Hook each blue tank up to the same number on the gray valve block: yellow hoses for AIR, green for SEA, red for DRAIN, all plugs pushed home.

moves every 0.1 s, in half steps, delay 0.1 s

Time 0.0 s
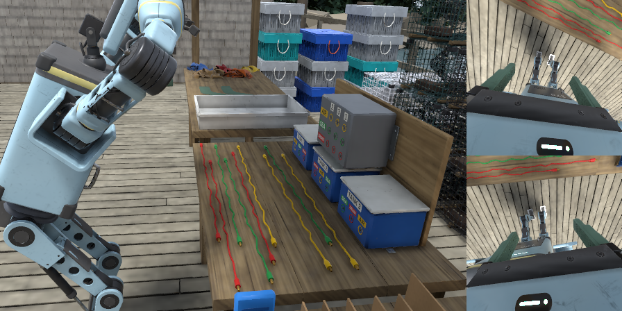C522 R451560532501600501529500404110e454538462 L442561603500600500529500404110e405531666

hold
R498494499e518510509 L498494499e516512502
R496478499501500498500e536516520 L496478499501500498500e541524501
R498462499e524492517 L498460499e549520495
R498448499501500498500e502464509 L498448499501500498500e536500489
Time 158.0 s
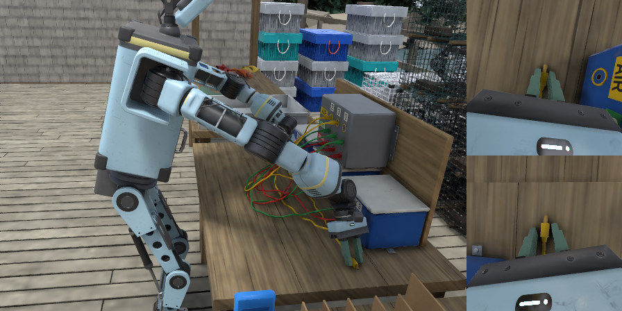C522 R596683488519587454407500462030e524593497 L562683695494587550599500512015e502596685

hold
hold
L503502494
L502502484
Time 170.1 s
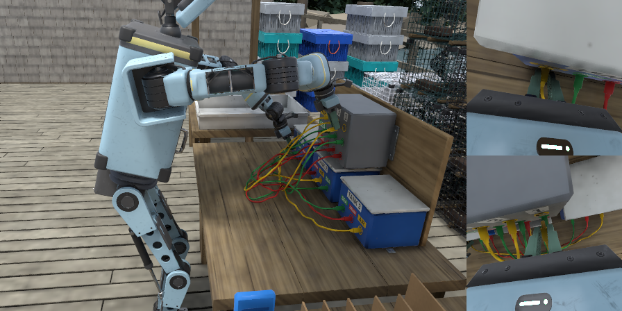C522 R595607584541591506514500401014e532550515 L579676700547588506513500401014e492581706

R408482480500510500500
R408486478500518500500
R415492475498528500500
R421496471498536500500
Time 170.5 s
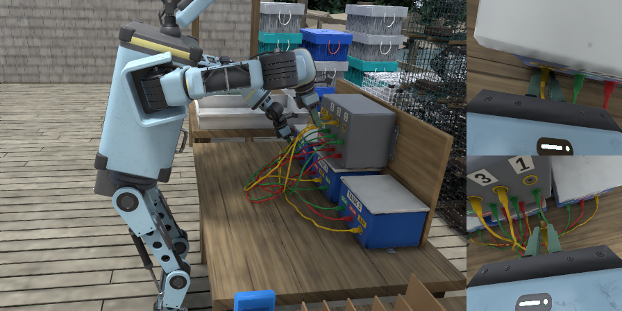C522 R576604580542591503507500400014e530545505 L579676700547588506513500401014e492581706

R424502466498538500500
R426510462498538498500e495488493
R435524457496538497500e497494494
R446538453496538499500e501508494
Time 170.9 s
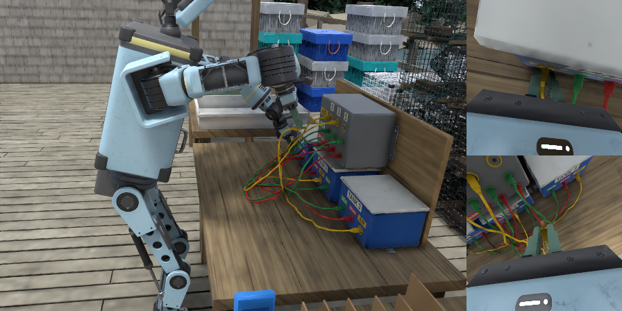C522 R559605573543590491480500402014e528542502 L579676700547588506513500401014e492581706

R462550451498538500500e503522492
R476560450498538498500e505530491
R488564454498536498500e505534493
R496568457498536498500e507538495
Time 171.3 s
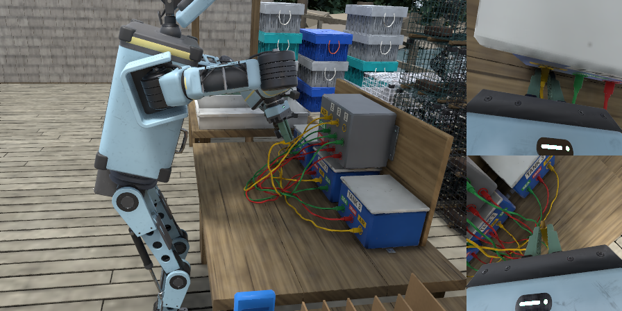C522 R551616562539589477452498412014e529546501 L579676700547588506513500401014e492581706

R503568460498536498500
R505570460498536498500
R509566463499536496500
R511568463499536496500
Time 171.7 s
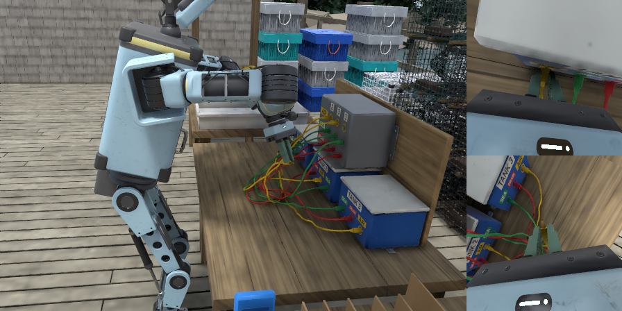C522 R551632553532588466429498429014e530555500 L579676700547588506513500401014e492581706

R511570465498536498500
R510570467498536498500
R512570469499538496500
R516572474499534496500
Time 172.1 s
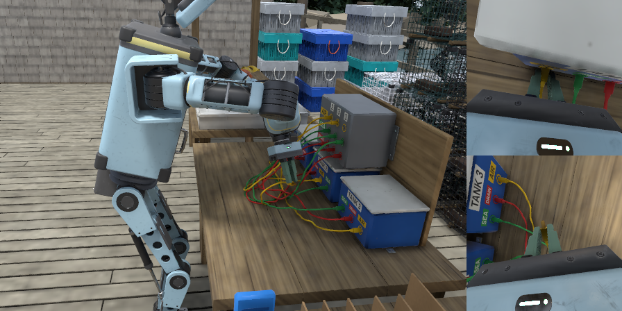C522 R554647545522587456412498452014e531566501 L579676700547588506513500401014e492581706

R520580484500520498500
R523588495
R516584500
R506576501
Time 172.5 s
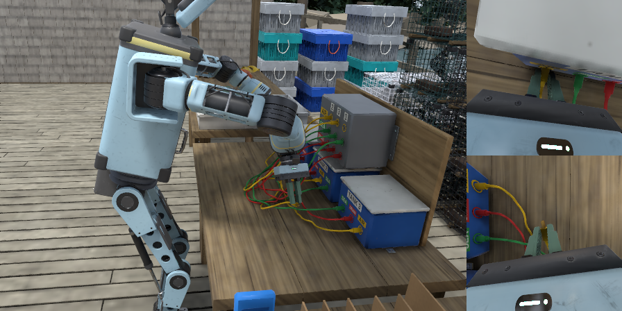C522 R559665542516587453405499468014e531578505 L579676700548588506513500401014e492581706

R500560500
R498546502e497524520
R498530500
R498518500
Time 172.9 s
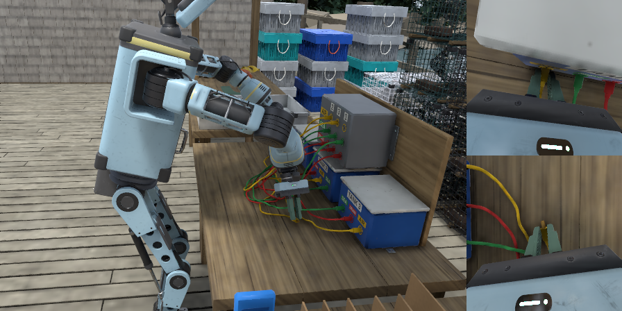C522 R560680542516587453405500467014e530586509 L579676700548588506513500401014e492581706

R498512502
R495508505502500500516 L496498499
R495508505502500500500
R498506502
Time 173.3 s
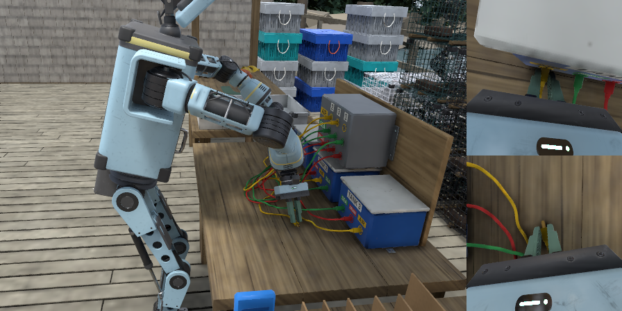C522 R560681541516586452405500467018e529587510 L579676700548588506513500401014e492581706

hold
R500496498
R500488500
R500480500
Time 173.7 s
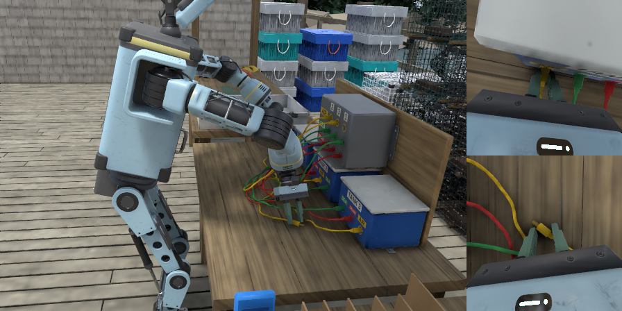C522 R560682542516587453405500467030e529588510 L579676700548588506513500401014e492581706

R500470500
R498464502
R500468500
R500480500
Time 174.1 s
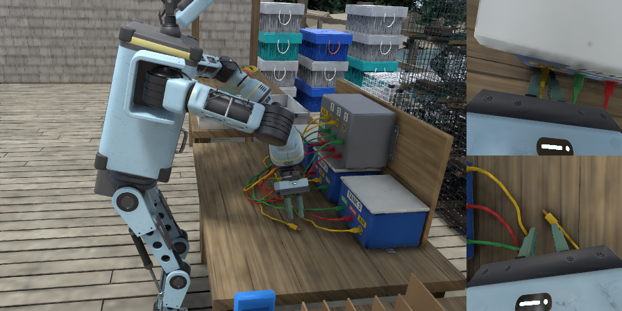C522 R560676542516587453406500467030e530584508 L579676700548588506513500401014e492581706

R498492500
hold
hold
hold
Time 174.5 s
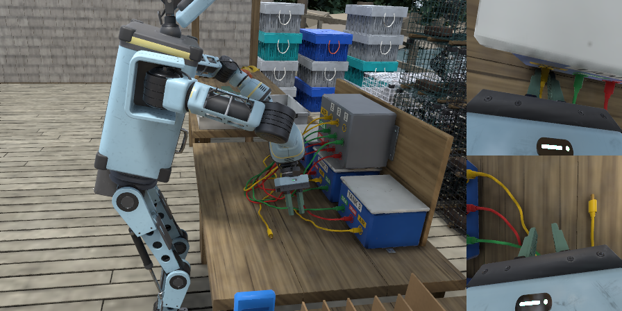C522 R560674542516587453406500467030e530582507 L579676700548588506513500401014e492581706

hold
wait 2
R496498499
R492496497
hold
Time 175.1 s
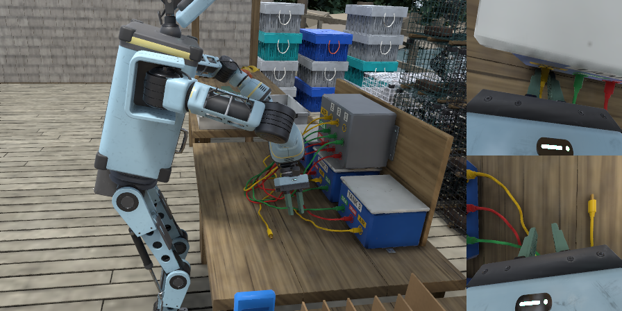C522 R560673542516587453405500467030e530582507 L579676700548588506513500401014e492581706

hold
hold
R498492500500500500497 L496498499500500500516
R496484499500500500497 L494496499
R493470495500502500500 L488486498
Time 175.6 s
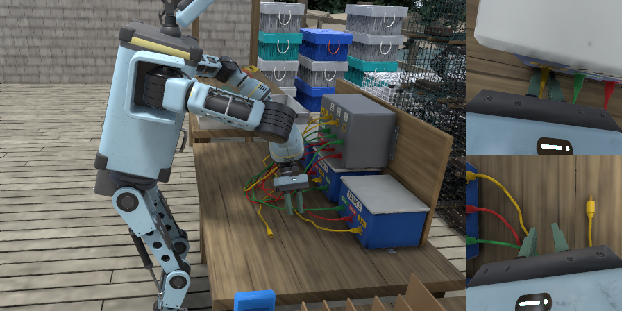C522 R559673541516587453405500467029e530581507 L579676700547588506513500401017e492581706

R487462490 L480476497
R478464483500506500500 L462458495499500504500e473458533
R467472477500512500500 L441448492499500506500
R461482473500514500500 L425448488497500506500e436466554
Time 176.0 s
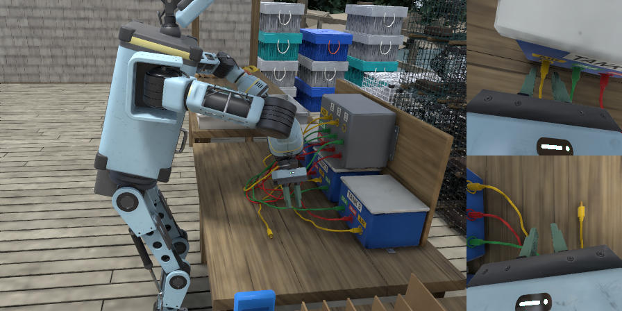C522 R556666539515587453405500470027e530577502 L574671700547588506513500401030e489575711

R458492470500512500500 L415454487497500508540e428478553
R456500470500512502500 L414454483499500508540
R458506470500512502500 L417454475499500506540
R458514470498512500500 L422454466499500506540
